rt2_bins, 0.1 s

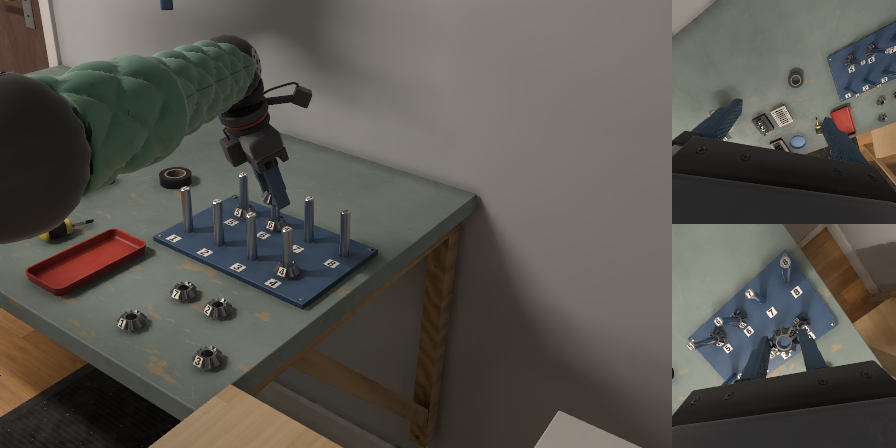R 833 59 135, 30 8 -95, 26 -96 0, 39. L 703 456 344, 0 0 -100, 0 -100 0, 110. Camera 688 -911 625, 21 85 -48, 97 -23 3

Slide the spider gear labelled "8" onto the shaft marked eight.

0 145 129 128 128 128 139 255 128 128 128 128 128 128 0
